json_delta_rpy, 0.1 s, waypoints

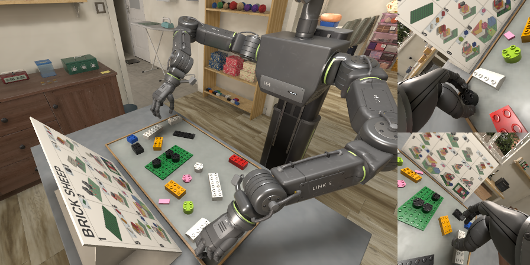R 539 -227 139, 0 0 -100, 100 0 0, 40, tips 13 13 104, 20 66 106, 5 65 105, -9 34 56, -18 33 50. L 690 225 30, 0 0 -100, -96 26 0, 37, tips 13 -14 104, 20 -63 105, 5 -64 105, -8 -34 55, -18 -33 50. Base. Camera 864 376 535, -52 -62 -59, -77 63 1

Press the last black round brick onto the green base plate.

{"right": {"position": {"x": 0.0, "y": 0.1, "z": -0.2}, "grip": 0.49, "thumb": {"thumb_x": 0.1, "thumb_y": -0.7, "thumb_z": 0.0}, "middle": {"middle_x": 0.0, "middle_y": 0.1, "middle_z": 0.0}, "ring": {"ring_x": -0.1, "ring_y": 0.1, "ring_z": -0.6}, "little": {"little_x": 0.3, "little_y": 0.0, "little_z": 0.2}}, "left": {"position": {"x": -0.1, "y": 0.1, "z": -3.6}, "rotation": {"roll": 0.1, "pitch": 0.0, "yaw": 0.0}, "grip": 0.33, "thumb": {"thumb_x": 0.0, "thumb_y": -5.1, "thumb_z": 0.0}, "index": {"index_x": 0.0, "index_y": 4.3, "index_z": 0.0}, "middle": {"middle_x": 0.0, "middle_y": 6.4, "middle_z": 0.0}, "ring": {"ring_x": 0.0, "ring_y": 0.0, "ring_z": 0.1}, "little": {"little_x": 0.2, "little_y": 0.0, "little_z": 0.0}}, "base": {"forward": -0.1, "left": -0.2, "turn_left": -0.1}}
